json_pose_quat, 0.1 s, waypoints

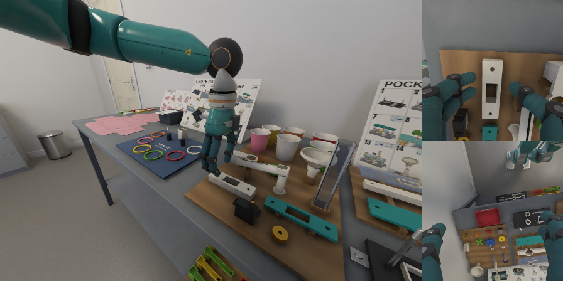R 285 -332 370, 0 0 -100, 0 100 0, 126, tips 0 -75 146, 12 74 147, -12 74 147. L 407 272 66, 1 0 -100, 99 13 1, 45, tips 0 31 145, 12 -31 147, -12 -30 147. Base. Head 46 24. Camera 173 66 270, 64 66 -41, 72 -70 0
{"right": {"position": [0.285, -0.332, 0.370], "rotation": [0.001, 0.000, -1.000, 0.002], "gripper": 0.126, "thumb": [0.000, -0.075, 0.146], "index": [0.012, 0.074, 0.147], "middle": [-0.012, 0.074, 0.147]}, "left": {"position": [0.407, 0.272, 0.066], "rotation": [0.002, 0.660, 0.751, 0.005], "gripper": 0.045, "thumb": [0.000, 0.031, 0.145], "index": [0.012, -0.031, 0.147], "middle": [-0.012, -0.030, 0.147]}, "base": [0.000, 0.000, 0.000], "head": [0.800, 0.419]}

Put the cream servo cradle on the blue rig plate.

{"right": {"position": [0.284, -0.331, 0.370], "rotation": [-0.005, 0.000, -1.000, 0.003]}, "left": {"position": [0.407, 0.272, 0.053], "rotation": [0.003, 0.659, 0.752, 0.004], "thumb": [0.000, 0.032, 0.145]}, "head": [0.794, 0.419]}
